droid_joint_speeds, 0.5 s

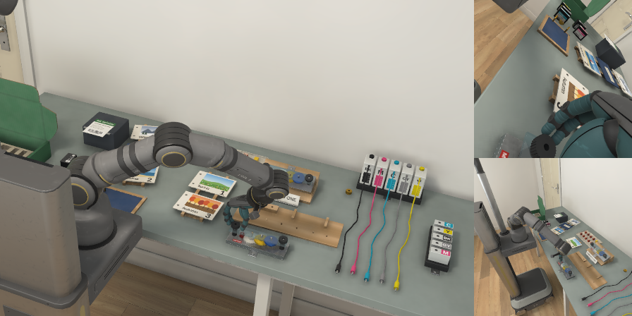R joints 79 51 23 78 9 79 -136, 295 -332 54, -1 0 -100, 31 95 0, 30, tips 12 18 105, 20 60 105, 5 60 106. Torso joints 536. Base. Camera -949 -703 1166, 79 24 -56, 34 -94 7

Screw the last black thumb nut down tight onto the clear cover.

[0.01, -0.02, 0.00, 0.04, 0.03, -0.04, 0.02, 0.95, 0.001, 0.020, 0.000, 0.000, -0.019, 0.002, 0.000, -0.019, 0.000, 0.000, 0.000, 0.000, 0.000]
